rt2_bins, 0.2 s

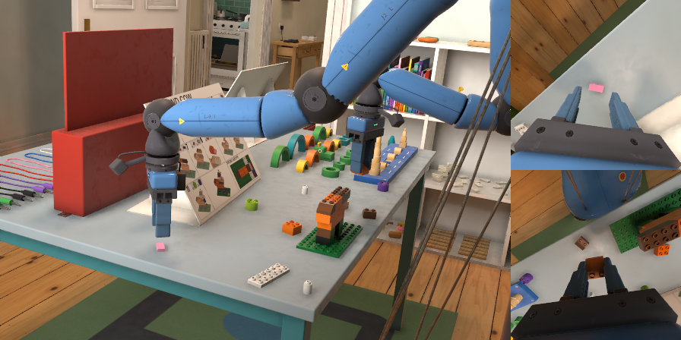R 316 -154 136, 0 0 -100, 24 97 0, 31. L 595 272 52, -1 0 -100, 68 -73 0, 52. Base. Camera -66 1207 520, 42 -86 -29, -89 -46 7

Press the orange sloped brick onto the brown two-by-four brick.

0 128 151 135 127 128 80 255 128 128 123 128 128 126 114 128 128 128
